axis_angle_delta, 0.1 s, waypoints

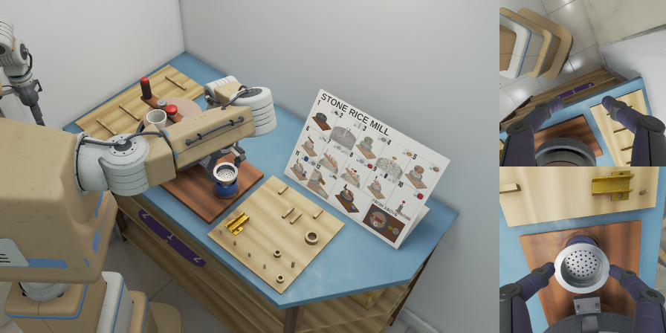R 360 -430 105, 0 1 -100, -65 76 1, 67, tips 0 -43 146, 0 40 147. L 405 89 253, 0 0 -100, 88 48 0, 50, tips 0 34 146, 0 -33 147. Base. Camera -564 -532 1229, 64 2 -77, 3 -100 0

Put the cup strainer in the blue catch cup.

right position: 0.1 0.3 -0.5; rotation: 0.48 -0.38 0.79 0.7; gripper: 5.3; thumb: 0.0 1.2 -0.1; index: 0.0 -1.7 -0.2
left position: 0.0 -0.1 0.1; rotation: -0.76 -0.63 0.15 0.6; gripper: 5.0; thumb: 0.0 0.0 0.0; index: 0.0 0.0 0.0
base: 0.0 0.0 0.0
